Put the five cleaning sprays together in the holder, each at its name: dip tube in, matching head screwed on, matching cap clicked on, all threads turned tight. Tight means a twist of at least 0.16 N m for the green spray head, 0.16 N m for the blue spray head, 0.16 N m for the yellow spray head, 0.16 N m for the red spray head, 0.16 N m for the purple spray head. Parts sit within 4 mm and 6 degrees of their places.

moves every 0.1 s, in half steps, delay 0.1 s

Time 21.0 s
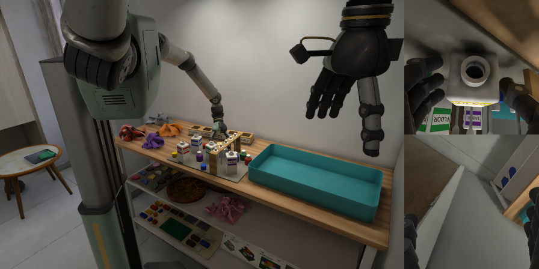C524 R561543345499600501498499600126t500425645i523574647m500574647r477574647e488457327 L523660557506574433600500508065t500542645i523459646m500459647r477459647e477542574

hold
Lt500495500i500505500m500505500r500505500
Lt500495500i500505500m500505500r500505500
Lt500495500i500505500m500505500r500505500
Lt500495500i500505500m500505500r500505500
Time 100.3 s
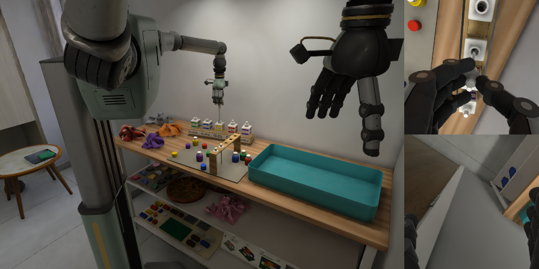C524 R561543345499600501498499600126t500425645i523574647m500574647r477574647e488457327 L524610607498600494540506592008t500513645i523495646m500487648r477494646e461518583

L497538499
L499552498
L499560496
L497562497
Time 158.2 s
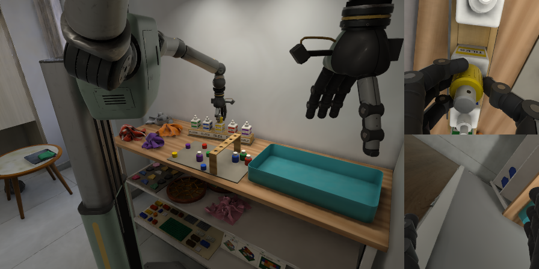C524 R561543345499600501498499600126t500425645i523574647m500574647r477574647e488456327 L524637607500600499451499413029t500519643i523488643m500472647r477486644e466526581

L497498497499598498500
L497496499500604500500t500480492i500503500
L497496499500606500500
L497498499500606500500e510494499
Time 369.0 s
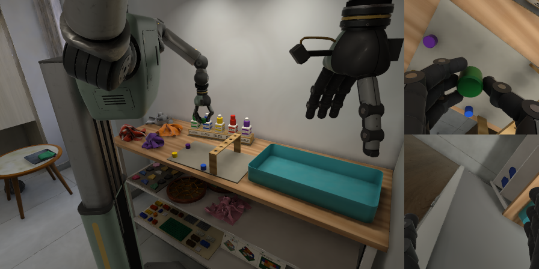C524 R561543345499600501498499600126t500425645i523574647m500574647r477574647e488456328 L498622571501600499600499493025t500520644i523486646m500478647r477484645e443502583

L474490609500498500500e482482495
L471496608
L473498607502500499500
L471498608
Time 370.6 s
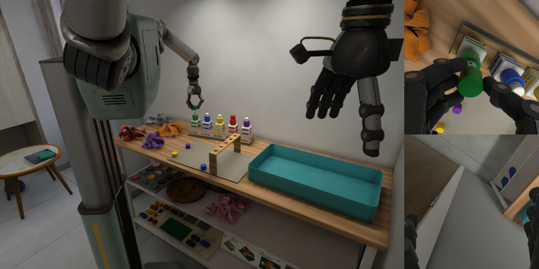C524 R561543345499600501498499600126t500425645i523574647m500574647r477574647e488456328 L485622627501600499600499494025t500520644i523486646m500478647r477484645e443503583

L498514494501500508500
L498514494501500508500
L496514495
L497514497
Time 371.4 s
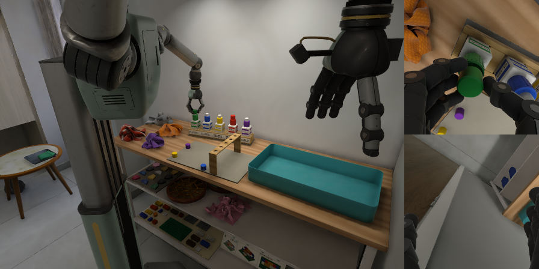C524 R561543345499600501498499600126t500425645i523574647m500574647r477574647e488456328 L485629626495600499600505494025t500520644i523486646m500478647r477484645e447509583

hold
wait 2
Lt500497500m500505499
Lt500499500m500501500
Lt500501500i500499500m500499500r500499500
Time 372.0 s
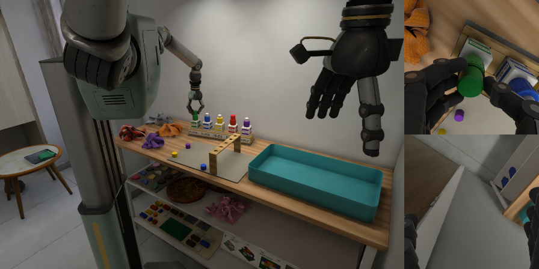C524 R561543345499600501498499600126t500425645i523574647m500574647r477574647e488456328 L485630626495600499600505494025t500521644i523486646m500478647r477484645e448510584

hold
Lt500501500i500498500m500499500r500498500
Lt500502500i500498500m500499500r500498500
Lt500506499i500494500m500495499r500494500
Lt500507500i500490501r500492501
Li500490501m500497500r500492501
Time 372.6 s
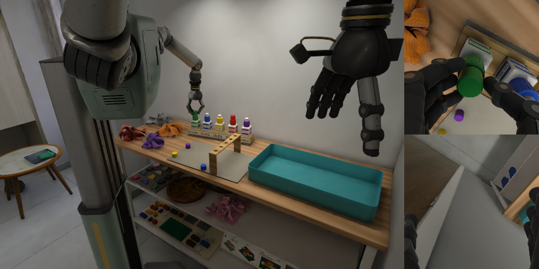C524 R561543345499600501498499600126t500425645i523574647m500574647r477574647e488456328 L485630626495600499600505494030t500523644i523483646m500475647r477482645e448510584

Lt500503501
L497492499m500501500
L497480499501500496500i500498500m500501500
L497472499499500492500r500499500
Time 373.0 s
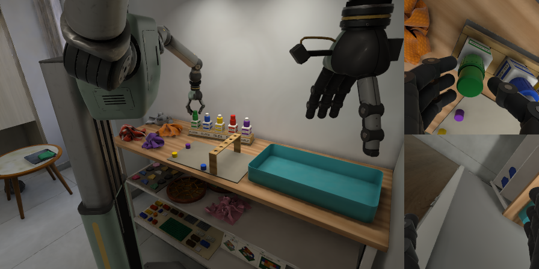C524 R561543345499600501498499600126t500425645i523574647m500574647r477574647e488456328 L485630626495600499600505494039t500529645i523474647m500472647r477474646e447510584

L495470497499500492500
L489474497
L475482500
L466492500
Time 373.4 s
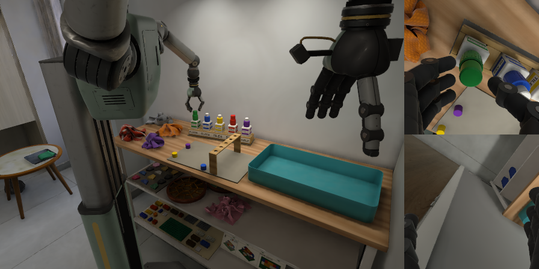C524 R561543345499600501498499600126t500425645i523574647m500574647r477574647e488456328 L484625626500600499600500494038t500529645i523473647m500473647r477474646e444504583

L466500500
L475508500
L487518498
L495526497
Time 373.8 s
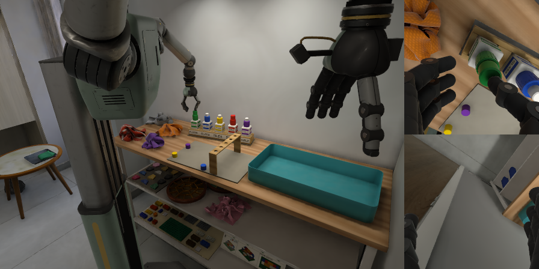C524 R561543345499600501498499600126t500425645i523574647m500574647r477574647e488456328 L478625626500600499600500494038t500529645i523473647m500473647r477474646e442501582

L495536497
L493544498
L491550499t500502502
L491552499498500507500t500503503
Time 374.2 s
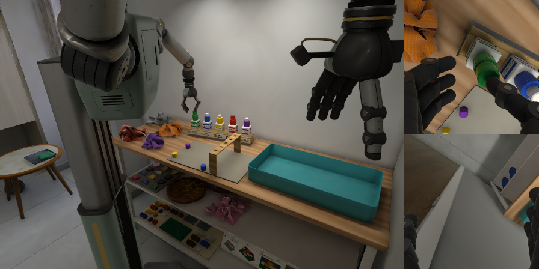C524 R561544343499600501498499600126t500425645i523574647m500574647r477574647e488456328 L479626626504600500600496494035t500526642i523473647m500473647r477474646e443502583

L489552499t500505504
L487542498t500506505
L487524498t500507506
L489508499t500507506e503508501
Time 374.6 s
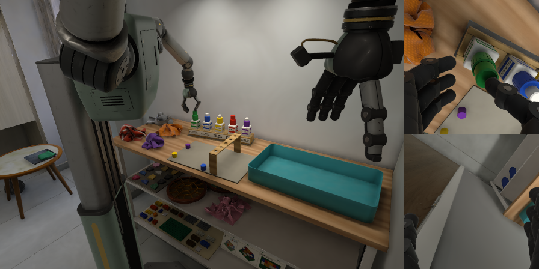C524 R561544343499600501498499600126t500425645i523574647m500574647r477574647e489456328 L479626626505600499600495494036t500526643i523473647m500473647r477474646e442502582

L493496498t500506505e498504501
L505490496
L522492495
L530496495t500500499
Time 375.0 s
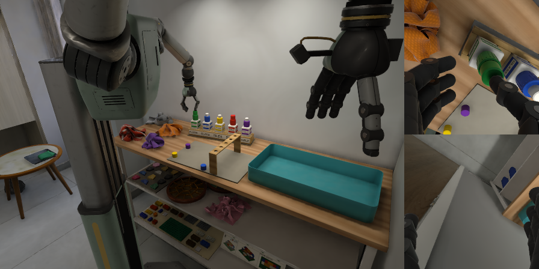C524 R561543345499600501498499600126t500425645i523574647m500574647r477574647e488456328 L479624627501600498600498494042t500533648i523473647m500473647r477474646e442502582

L532500494t500497497
L523508493t500496497
L509516495
L497522499
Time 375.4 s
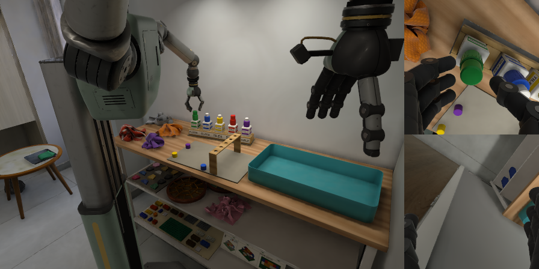C524 R561543345499600501498499600126t500425645i523574647m500574647r477574647e488456328 L485625626500600499600500494040t500531646i523473647m500473647r477474646e444505583

L494524500
L496518499
L497508499
hold
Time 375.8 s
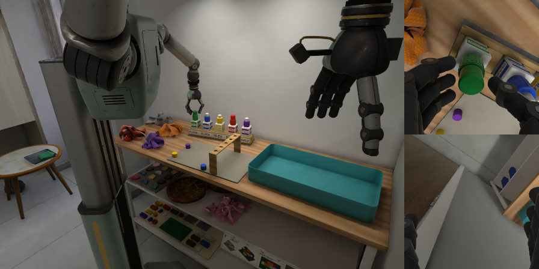C524 R561543345499600501498499600126t500425645i523574647m500574647r477574647e488456328 L485630626500600498600500494038t500529645i523473647m500473647r477474646e445508583

hold
L499496496t500496500i500503500m500504500r500503500
Lt500495500i500505500m500505500r500504500
Lt500495500m500505500
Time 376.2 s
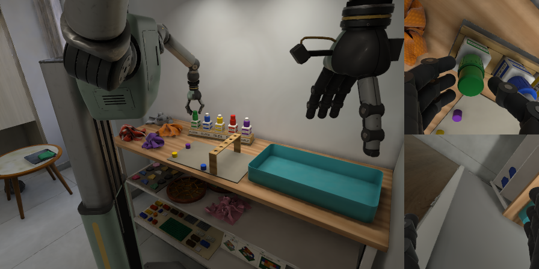C524 R561543345499600501498499600126t500425645i523574647m500574647r477574647e488456328 L485630626500600499600500494037t500529645i523473647m500473647r477474646e446508583

Lt500495500i500505500m500505500r500504500
Lt500495500i500505500m500505500r500504500
Lt500498500i500501500m500501500r500501500
Lt500497499m500502499
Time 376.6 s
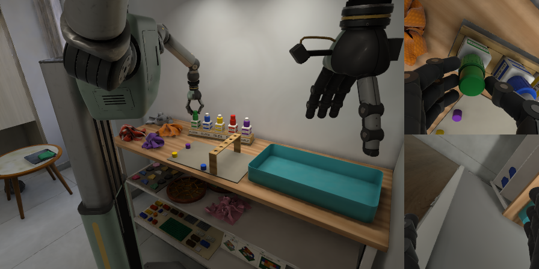C524 R561543345499600501498499600126t500425645i523574647m500574647r477574647e488456328 L485630626500600499600500494027t500523645i523480647m500479647r477479646e445508583

Lt500494497i500501499m500504498r500501499
Lt500492497i500503499m500506498r500502499
hold
L497496499i500503499m500507498r500502500
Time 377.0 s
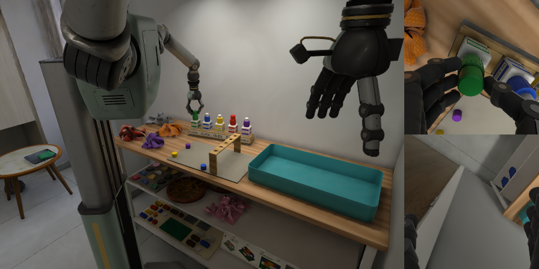C524 R561543345499600501498499600126t500425645i523574647m500574647r477574647e488456328 L485630626500600499600500494025t500521644i523481646m500478647r477480646e446508583

L497494499m500508498r500502500
L497490499
L497490497i500501500
L499492496
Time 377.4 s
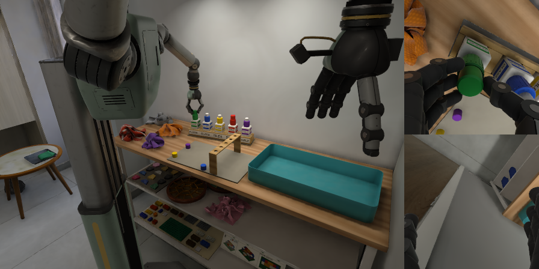C524 R561543345499600501498499600126t500425645i523574647m500574647r477574647e488456328 L485629626500600499600500494025t500520644i523483645m500478647r477482645e445507583

hold
L497496499
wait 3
L499500498
L499502498
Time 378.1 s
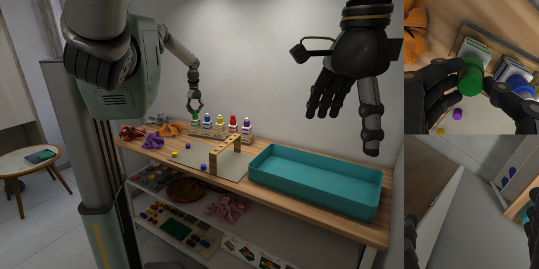C524 R561543345499600501498499600126t500425645i523574647m500574647r477574647e488456328 L485629626500600499600500494025t500520644i523484645m500478647r477482645e445507583

L497504497
L497504497t500495499m500506498
Lt500498500m500502500
L497500499t500501500m500499500
